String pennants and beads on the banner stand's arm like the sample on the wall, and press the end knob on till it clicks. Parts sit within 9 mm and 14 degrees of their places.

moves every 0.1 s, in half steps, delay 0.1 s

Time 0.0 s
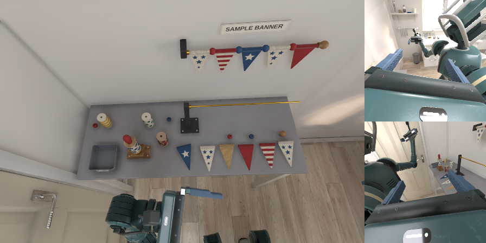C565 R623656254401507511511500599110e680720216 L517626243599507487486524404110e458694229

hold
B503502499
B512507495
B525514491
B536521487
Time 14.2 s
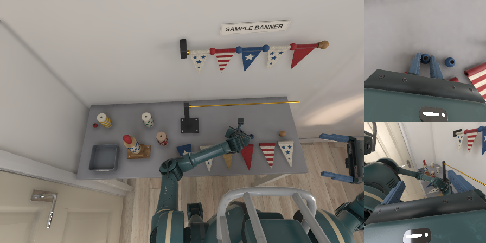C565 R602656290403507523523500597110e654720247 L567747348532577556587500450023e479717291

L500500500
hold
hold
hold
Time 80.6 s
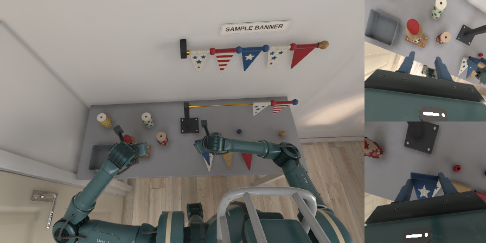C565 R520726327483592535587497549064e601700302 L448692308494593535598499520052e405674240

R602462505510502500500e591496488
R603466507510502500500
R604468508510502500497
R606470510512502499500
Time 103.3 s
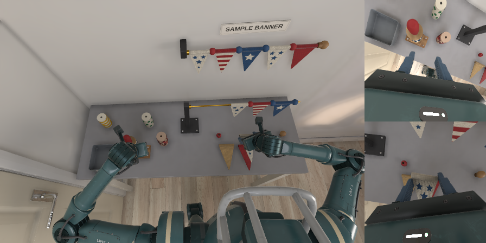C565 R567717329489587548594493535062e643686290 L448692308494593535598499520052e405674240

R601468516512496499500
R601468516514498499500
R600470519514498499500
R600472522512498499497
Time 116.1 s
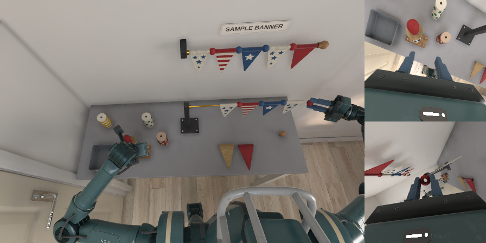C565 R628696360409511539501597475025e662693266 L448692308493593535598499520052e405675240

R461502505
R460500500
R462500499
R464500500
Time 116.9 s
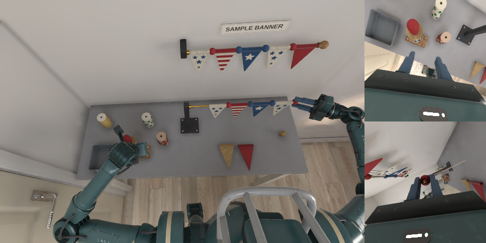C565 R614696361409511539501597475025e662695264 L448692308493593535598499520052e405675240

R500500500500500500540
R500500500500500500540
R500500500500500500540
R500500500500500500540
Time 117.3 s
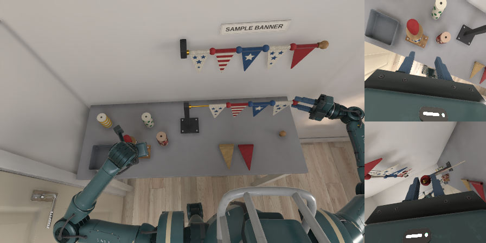C565 R614696361409511539501597475034e662695264 L448692308493593535598499520052e405675240

R500500500500500500540
R500498500500500500534
hold
hold
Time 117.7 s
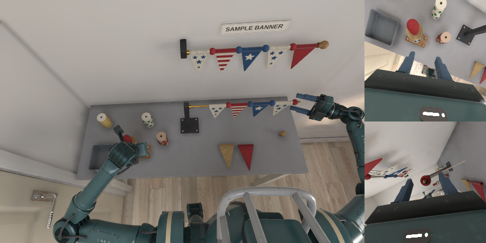C565 R614696361409511539501597475070e662695264 L448692308493593535598499520052e405675240

hold
hold
hold
R502502496
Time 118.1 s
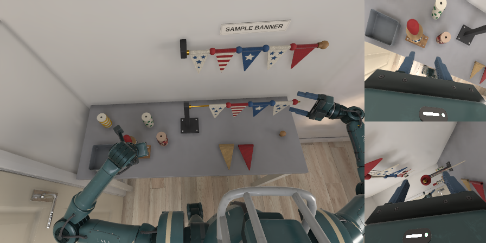C565 R614696361409511539501597475086e662695264 L448692308493593535598499520052e405675240

R503502490500500497500
R506502478503498490500
R508504464503494485500
R504508452504492479500
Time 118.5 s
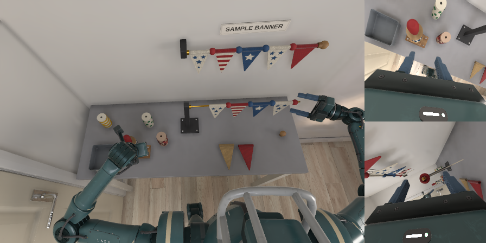C565 R615697357409515538506597477086e664693260 L448692308493593535598499520052e405675240

R497510444505490474500
R488514441507488470500
R480516445507488467500
R473520448507488467500
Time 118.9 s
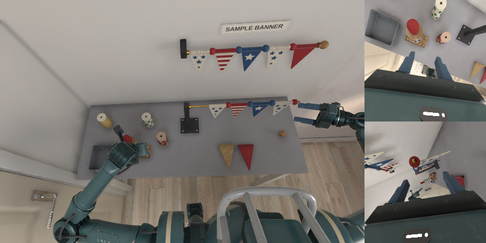C565 R615699347410529533524595481086e668688254 L448692308493593535598499520052e405675240

R468522452506488468500
R463524455506488468500
R461524459507488467500
R458526462507488467500
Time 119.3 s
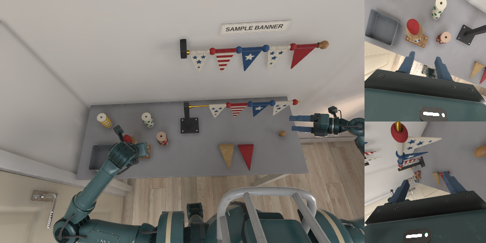C565 R608704336418549528549587490086e671682248 L448692308493593535598499520052e405675240

R456528466507488467500
R454528470506488468500
R453528471506488468500
R454532472506486468500
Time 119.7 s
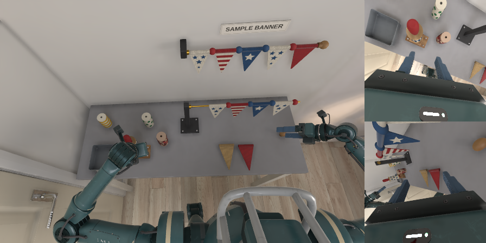C565 R598710328430567524569572500086e671681248 L448692308493593535598499520052e405675240

R453534475507486467500
R454536480507488467500
R454538482507488467500
R455540487507488467500
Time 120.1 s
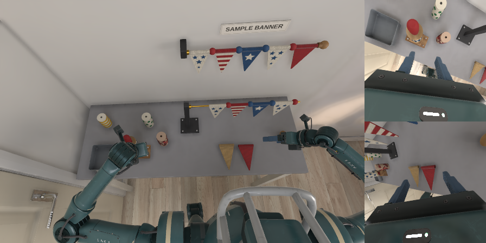C565 R588717322447582523585552511086e668685256 L448692308493593535598499520052e405675240

R457542490506488468500
R459544496506490468500
R462546499508488468500
R466550506508488468500
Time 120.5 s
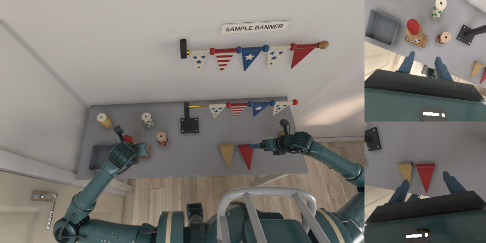C565 R578728320469592524594526522086e658694272 L448692308493593535598499520052e405675240

R473550511507490467500e451520555
R481544512507490472500
R489534511504492479500
R495520506
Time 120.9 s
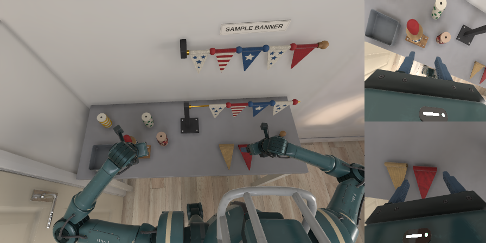C565 R573738322488595528595503531086e648697281 L448692308493593535598499520052e405675240

R498506501500498497500
hold
hold
hold
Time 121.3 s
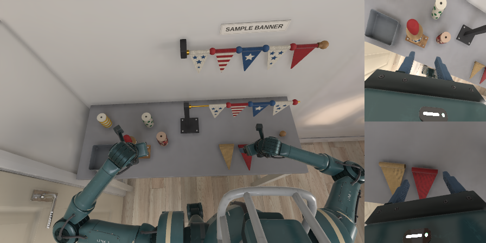C565 R572739323490595528595500532086e648698282 L448692308493593535598499520052e405675240

hold
R499516506
R496532511
R494538512
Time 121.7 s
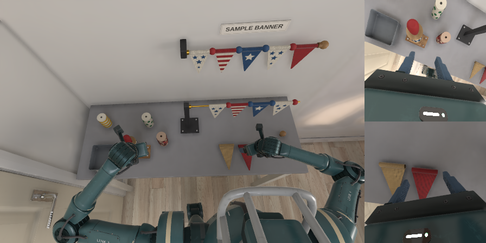C565 R572740323490595528595500532086e648698282 L448692308493593535598499520052e405675240

R496536511500502500500
R498528507
R499518506
R500508503
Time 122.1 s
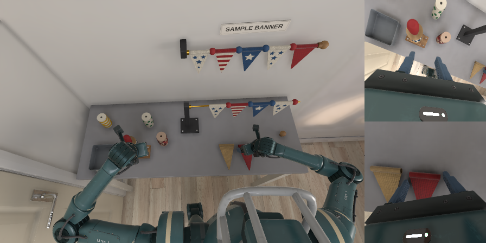C565 R571748326491596528595500531086e646702281 L448692308493593535598499520052e405675240

hold
R500500500
hold
hold
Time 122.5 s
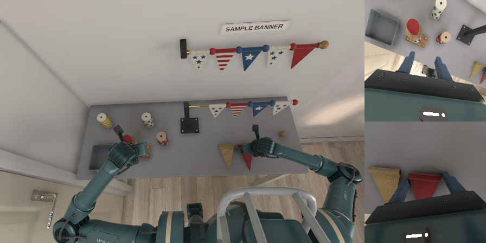C565 R571749326490595528595500531086e646702281 L448692308493593535598499520052e405675240

hold
hold
hold
R500500500500500500497
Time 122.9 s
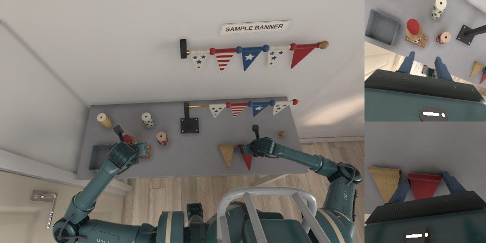C565 R571749326491595528595500531086e646702281 L448692308493593535598499520052e405675240

hold
R500500500500500500497
hold
R500500500500500500497
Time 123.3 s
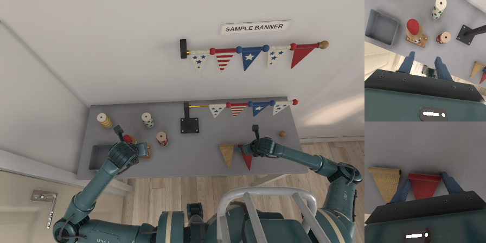C565 R571749326490595528595500531080e646702281 L448692308493593535598499520052e405675240

hold
R500500500500500500497
hold
hold
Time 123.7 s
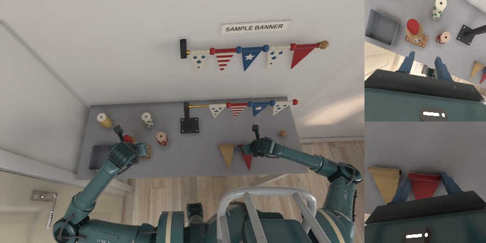C565 R571749326490595528595500531076e646702281 L448692308493593535598499520052e405675240

R500500500500500500497
hold
hold
R500500500500500500497
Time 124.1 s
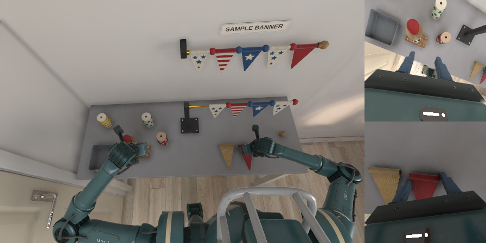C565 R571749326490595528595500531073e646702281 L448692308493593535598499520052e405675240

hold
hold
R500500500500500500497
hold
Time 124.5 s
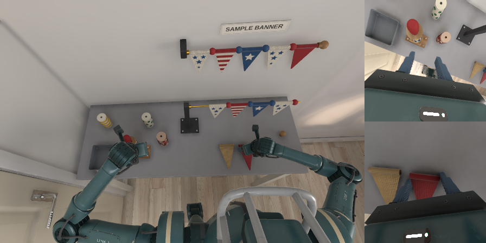C565 R571749326490595528595500531071e646702281 L448692308493593535598499520052e405675240

hold
R500500500500500500497
hold
R500496500
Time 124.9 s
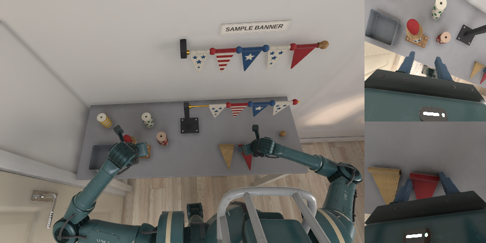C565 R571749326490595528595500531069e646702281 L448692308493593535598499520052e405675240

R503488500500500500497
R507472500
R516452501503500500500
R530434503507498500497
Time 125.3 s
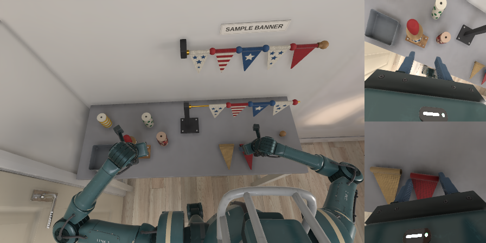C565 R572746326490596528595500531066e646701281 L448692308493593535598499520052e405675240

R545422503510498500500
R562418505514496499500
R574422508517496499497
R584428511519496498500
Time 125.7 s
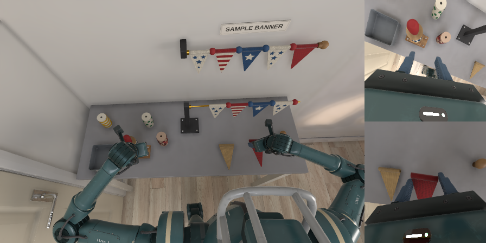C565 R584728327490592537594497534064e658690273 L448692308494593535598499520052e405675240

R588434516519496498500
R591440521519496498497
R594446524519496498500
R596450530519496498500
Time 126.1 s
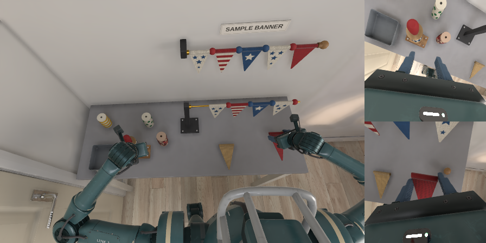C565 R600715330489587548593492535062e667682261 L448692308494593535598499520052e405675240

R594452537520494500497
R591456546520494500500
R585460558519496498500
R571466569519496498500
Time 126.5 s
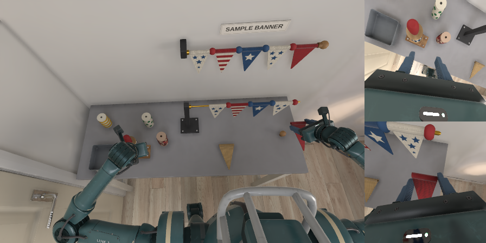C565 R623704340487578561592486538060e672674246 L448692308493593535598499520052e405675240

R551472579519496498497
R531482577517498499500
R512492561513498500500
R500496540509498498500e492508526
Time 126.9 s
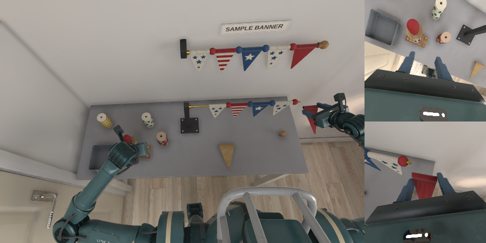C565 R632699355485570569591482538058e671676250 L448692308493593535598499520052e405675240

R499498518504500499497e497498512
hold
hold
R499500498
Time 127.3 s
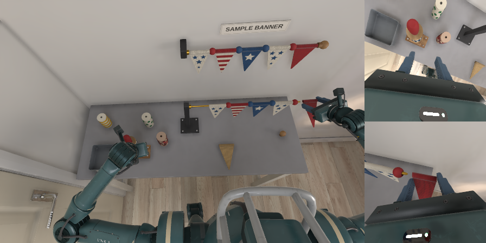C565 R633698361485568572590480538057e670677253 L448692308493593535598499520052e405675240

R499500498500500500497
hold
R493500500
R486500501
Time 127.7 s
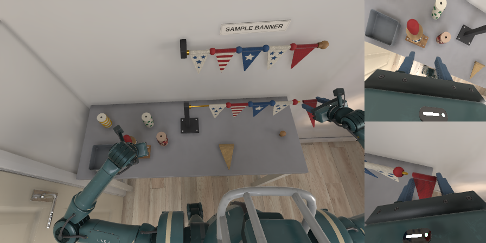C565 R633698360485568572590480538055e670677253 L448692308493593535598499520052e405675240

R480500500500500497500
R474500499500500497497
R469500499
R462500499
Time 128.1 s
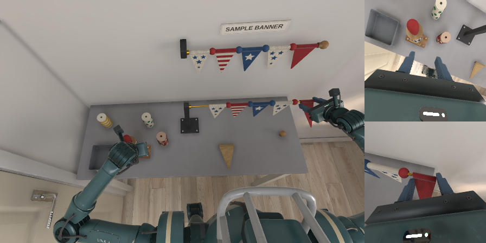C565 R628698360486568572590479538054e670678255 L448692308493593535598499520052e405675240

R460500500
R457500500
R464500500498500501497
R474500499
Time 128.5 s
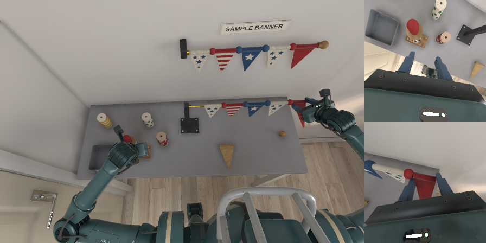C565 R619698360486568572590479538053e667680260 L448692308493593535598499520052e405675240

R486500501500500500500
hold
R500500500
hold
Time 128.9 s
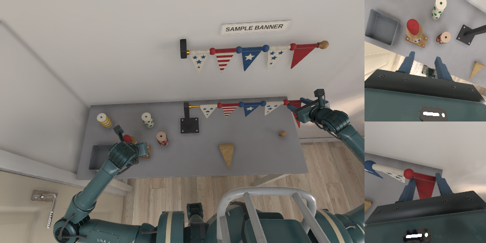C565 R616698360486568572590479538052e667680262 L448692308493593535598499520052e405675240

hold
R500500500500500500497
R500500500500500500534
hold
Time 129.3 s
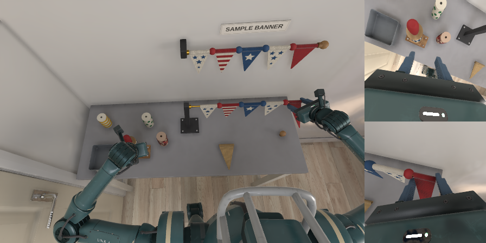C565 R616698360486568572590479538051e667680261 L448692308493593535598499520052e405675240

hold
hold
hold
hold
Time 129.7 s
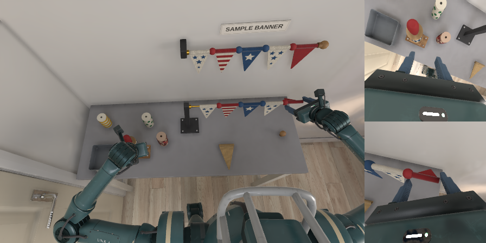C565 R616698360486568572590479538078e667680261 L448692308493593535598499520052e405675240

hold
hold
hold
R501496494
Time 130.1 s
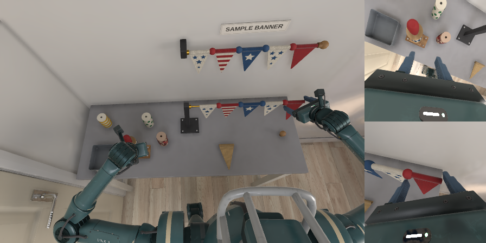C565 R616698360486568572590479538085e667680261 L448692308493593535598499520052e405675240

R502494486
R503494468496506501500
R505502451492510503500
R505516444486516505500
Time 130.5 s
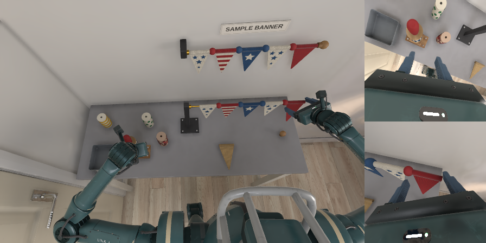C565 R617697356487569571591480536085e668679259 L448692308493593535598499520052e405675240

R503536442482522506500
R501552452480524507500
R501562459480526507500
R500568467479526509500
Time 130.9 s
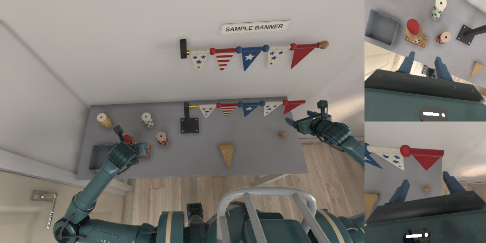C565 R618704344494576564596487524085e670678254 L448692308493593535598499520052e405675240

R499570473479526509500
R500572480479524506500
R501574484479524506500
R500574493480526507500
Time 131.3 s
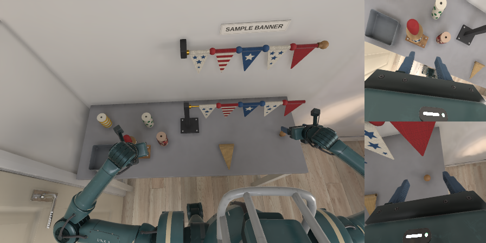C565 R618719338502585552600495506085e669681256 L448692308493593535598499520052e405675240

R500572500480526507500
R500560507483520508500e485518527
R502544509488514504500
R501522504494508502500
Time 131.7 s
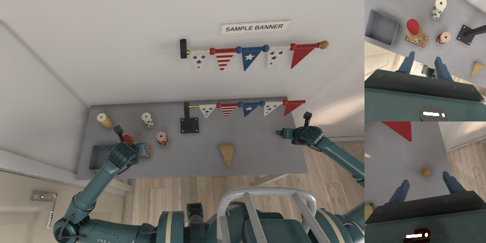C565 R618734338505592538599500488085e666687261 L448692308493593535598499520052e405675240

hold
R498500501
hold
R501500502500500500460
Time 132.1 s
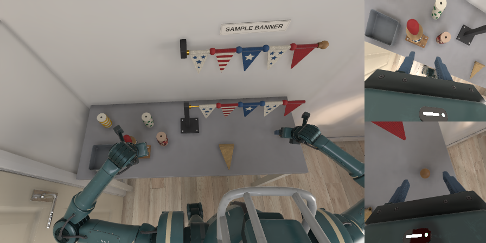C565 R618737338506593536599500485085e665688262 L448692308493593535598499520052e405675240

R501508504500500500460
R502518509500500500462
R503532513
R504540515
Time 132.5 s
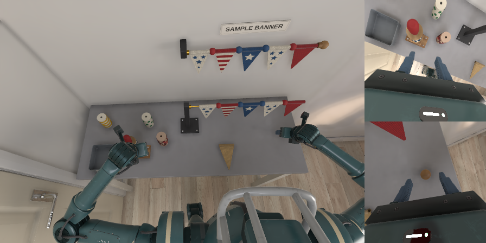C565 R618739339505593536599500485064e664688263 L448692308493593535598499520052e405675240

R503536513
R502524509
R501512504
hold
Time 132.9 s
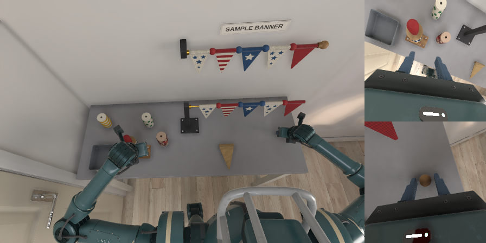C565 R619747342506593535599500485044e663691264 L448692308493593535598499520052e405675240

hold
R500500500500500500460
R500500500500500500460
R500500500500500500461
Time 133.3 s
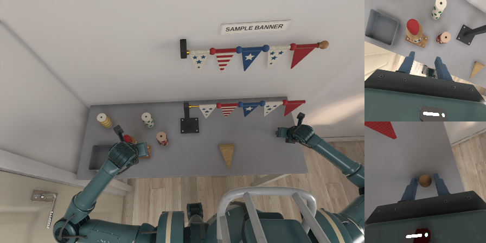C565 R619747342506593535599500485039e663692264 L448692308493593535598499520052e405675240

hold
hold
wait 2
R500498500
R500494497
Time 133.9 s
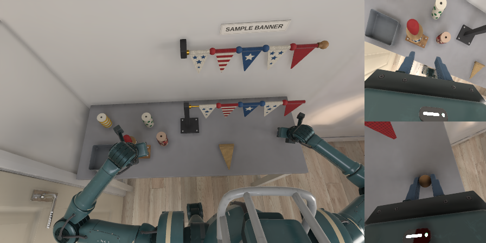C565 R619747342506593535599500485028e663692264 L448692308493593535598499520052e405675240

R502480493501500504500
R503468488500500510500
R506458485497500520500
R508452484497502530500
